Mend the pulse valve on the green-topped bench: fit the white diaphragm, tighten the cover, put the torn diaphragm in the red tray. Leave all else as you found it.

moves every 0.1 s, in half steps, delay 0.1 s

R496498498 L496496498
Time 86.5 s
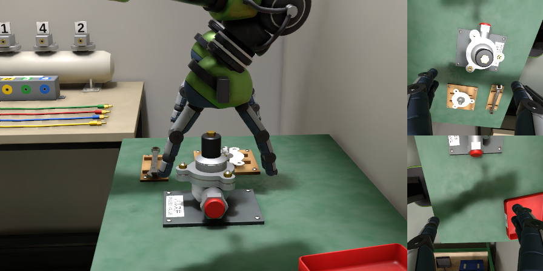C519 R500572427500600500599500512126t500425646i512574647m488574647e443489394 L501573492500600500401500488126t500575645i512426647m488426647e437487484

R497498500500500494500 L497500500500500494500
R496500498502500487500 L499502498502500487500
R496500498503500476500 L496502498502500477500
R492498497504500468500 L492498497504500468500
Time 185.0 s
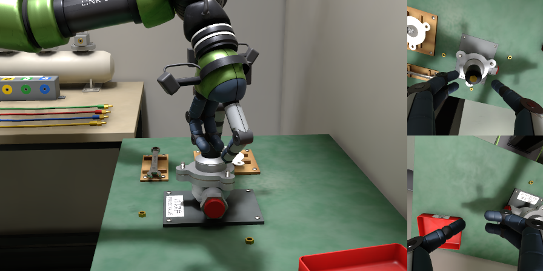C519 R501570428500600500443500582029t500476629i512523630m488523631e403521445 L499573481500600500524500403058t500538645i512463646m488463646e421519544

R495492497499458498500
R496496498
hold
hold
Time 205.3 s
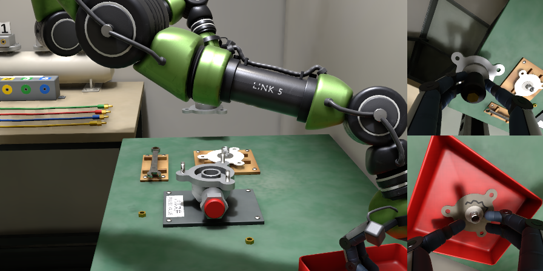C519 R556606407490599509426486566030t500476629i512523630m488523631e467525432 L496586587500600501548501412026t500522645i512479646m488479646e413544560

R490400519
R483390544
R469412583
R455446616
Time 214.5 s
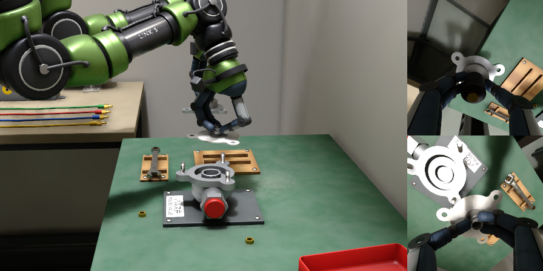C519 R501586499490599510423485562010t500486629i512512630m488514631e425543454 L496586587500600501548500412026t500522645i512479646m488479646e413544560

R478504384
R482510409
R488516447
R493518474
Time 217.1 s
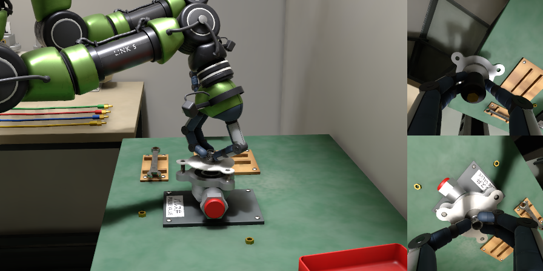C519 R499591482489599510422485560010t500486629i512512630m488514631e415544447 L496586587500600501548501412026t500522645i512479646m488479646e413544560

R497500497
R499502498
R499504498
R499504498
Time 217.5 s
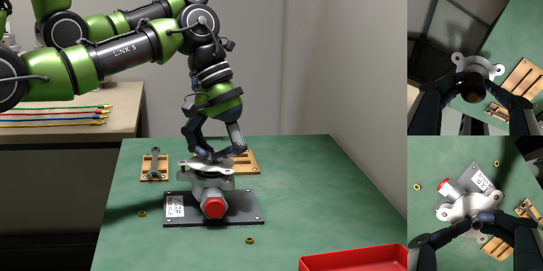C519 R499592482489599510422485560010t500486629i512512630m488514631e415544446 L496586587500600501548500412026t500522645i512479646m488479646e413544560

R499504498
hold
hold
hold
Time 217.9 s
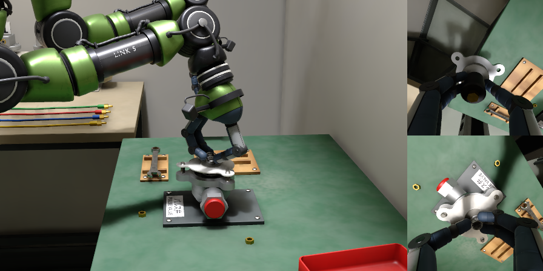C519 R499592482489599510422485560010t500486629i512512630m488514631e415544446 L496586587500600501548500412026t500522645i512479646m488479646e413544560

R499504498
R499510498m500495498
R499514498
R497514500
R497510500
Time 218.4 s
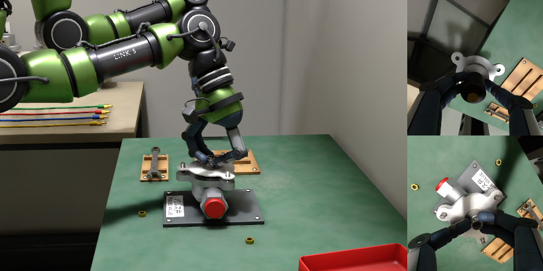C519 R499594482489599510422485560009t500486629i512512630m488514631e415544446 L496586587500600501548500412026t500522645i512479646m488479646e413544560

R497508500
R499506498
R499506498t500503499i500499500m500496498
Rt500501500m500499500
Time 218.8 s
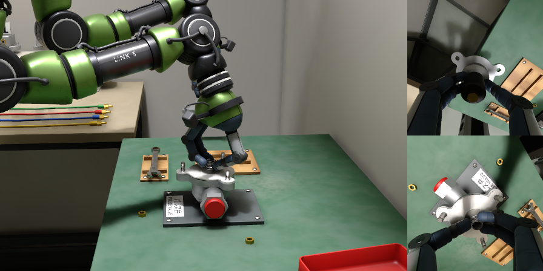C519 R499596482489599510422485560009t500486629i512512630m488514631e415544446 L496586587500600501548500412026t500522645i512479646m488479646e413544560

Rt500499500i500501500m500501500
Rt500498500i500502500m500502500
Rt500496500i500504500m500504500
Rt500495500i500505500m500505500
Rt500491500i500510500m500508500
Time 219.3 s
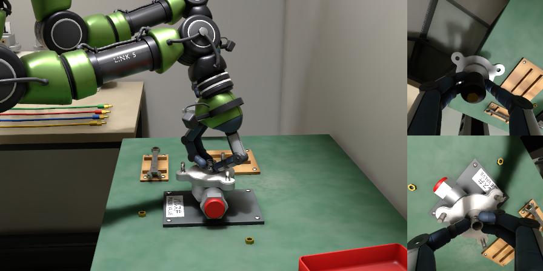C519 R499596482489599510422485560017t500483629i512515630m488517631e415544446 L496586587500600501548500412026t500522645i512479646m488479646e413544560

Rt500493501i500508501m500506500
Ri500505501
hold
R497498497
R499490498
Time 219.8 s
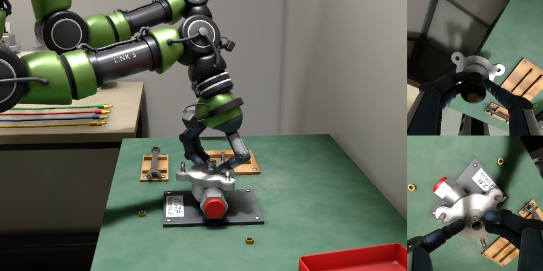C519 R499596482489599510422485560030t500476630i512523631m488523631e415544446 L496586587500600501548500412026t500522645i512479646m488479646e413544560

R499480498
R497458500
R497444500
R497454500
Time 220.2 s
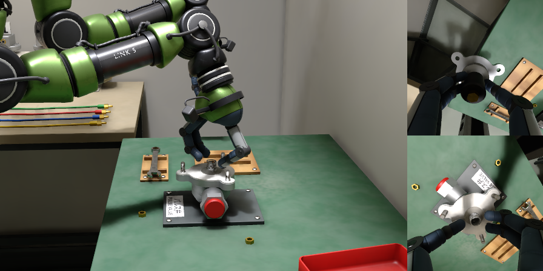C519 R499591482489599510422485560030t500476630i512523631m488523631e415544447 L496586587500600501548500412026t500522645i512479646m488479646e413544560

R499474498
hold
hold
hold
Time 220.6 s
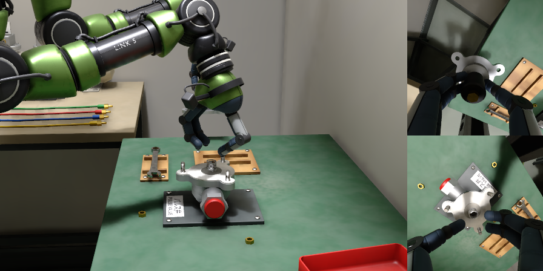C519 R499588482489599510422485560030t500476630i512523631m488523631e416544447 L496586587500600501548500412026t500522645i512479646m488479646e413544560

hold
R497490500e500490500 L499488498e501490502
R497474500e500476500 L499472498e501476502
R499456498e500460500 L499452498e501460502
R497442497e500450500 L499438498e504450502
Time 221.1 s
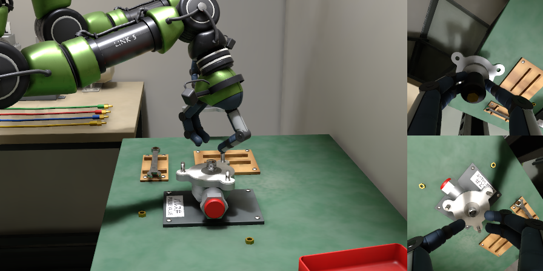C519 R499584482489599510422485560030t500476630i512523631m488523631e416541447 L496583587500600501548500412026t500522645i512479646m488479646e413541560

R497436497e501446502 L497432500e504446502
R499438498e501446502 L497436500e504446502
R499444498e500448500 L497442500e501446502
R499446498e500448500 L499446498e501448502
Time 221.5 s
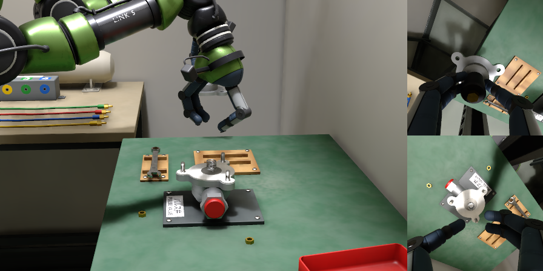C519 R499574482489599510422485560030t500476630i512523631m488523631e416532447 L496572587500600501548500412026t500522645i512479646m488479646e414532560

R499448498e500448500 L499448498e501448502
R497452500e500448500 L497450497e501448502
R497462500e499448498 L497458497e500448500
R497476500
